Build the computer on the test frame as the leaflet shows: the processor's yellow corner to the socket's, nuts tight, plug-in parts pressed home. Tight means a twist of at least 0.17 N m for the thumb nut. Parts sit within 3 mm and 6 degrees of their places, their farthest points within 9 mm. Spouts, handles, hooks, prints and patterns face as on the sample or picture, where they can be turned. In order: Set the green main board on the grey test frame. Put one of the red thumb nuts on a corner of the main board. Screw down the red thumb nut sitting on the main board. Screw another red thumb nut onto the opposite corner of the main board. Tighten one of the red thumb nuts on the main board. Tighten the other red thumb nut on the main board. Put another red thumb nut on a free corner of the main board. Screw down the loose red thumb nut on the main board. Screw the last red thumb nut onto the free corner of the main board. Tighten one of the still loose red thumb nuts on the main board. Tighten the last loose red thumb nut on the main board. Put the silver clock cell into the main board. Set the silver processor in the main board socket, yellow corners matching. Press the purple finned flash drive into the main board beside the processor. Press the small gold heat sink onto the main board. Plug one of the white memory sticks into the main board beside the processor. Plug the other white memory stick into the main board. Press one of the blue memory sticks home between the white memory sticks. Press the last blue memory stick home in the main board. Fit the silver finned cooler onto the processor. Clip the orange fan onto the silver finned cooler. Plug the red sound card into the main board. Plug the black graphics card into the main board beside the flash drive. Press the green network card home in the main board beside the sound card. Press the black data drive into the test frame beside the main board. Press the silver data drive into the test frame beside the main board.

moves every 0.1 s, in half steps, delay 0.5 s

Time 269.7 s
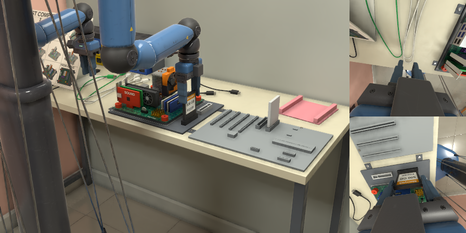C524 R510641602500600500445500417069e463582538 L416638662500600500582500442026e373581595

hold
hold
hold
R500496500
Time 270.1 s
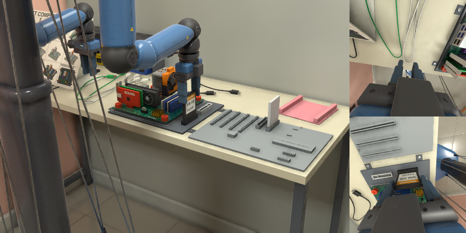C524 R510641602500600500445500417069e463582538 L416637662500600500582500442026e373581595

R501482498
R503466499
R510450499
R526440494
